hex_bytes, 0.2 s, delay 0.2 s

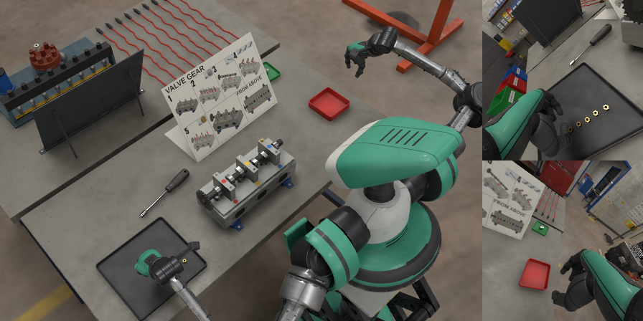R 364 1153 1265, 0 100 0, -43 1 90, 22, tips 15 21 124, 16 72 125, 6 44 74, -10 40 66, -21 39 60. L -269 1345 614, 0 100 1, 69 1 -73, 8, tips 18 -31 107, 18 -63 108, 7 -43 74, -10 -40 66, -22 -39 59. Base. Camera 1404, -1 80 61, 100 2 0

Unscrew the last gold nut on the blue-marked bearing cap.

800800800800800800C4780080080080080080080080080080080080080080080098C7AB65A7F58119ECECC800800800800800800800800800800800800800800800800800800
